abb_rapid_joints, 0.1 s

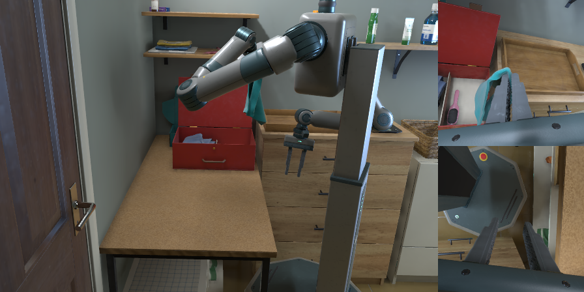R joints -39 4 -36 133 -11 -90 -79, 129 -29 852, 5 19 -98, 95 30 11, 44. L joints 59 16 -59 142 61 -81 58, 372 -129 1273, 9 -77 -63, -81 -43 40, 4. Torso joints 928. Base. Camera -284 1547 1548, 42 -84 -34, -89 -46 2
T_ROB_R: MoveAbsJ [-38.6,4.3,-35.9,132.7,-10.5,-89.5,-78.7], vmax, fine, tool0;
T_ROB_R: g_MoveTo 43.8;
T_ROB_L: MoveAbsJ [58.9,15.6,-58.9,141.5,60.8,-81.4,57.7], vmax, fine, tool0;
T_ROB_L: g_MoveTo 4.3;
Set_torso [928.1];
Set_base [0.0,0.0,0.0];

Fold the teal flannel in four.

T_ROB_L: MoveAbsJ [59.0,15.5,-58.9,141.5,60.6,-81.6,57.9], vmax, fine, tool0;
T_ROB_L: g_MoveTo 0.0;
Set_base [1.6,-2.6,3.7];
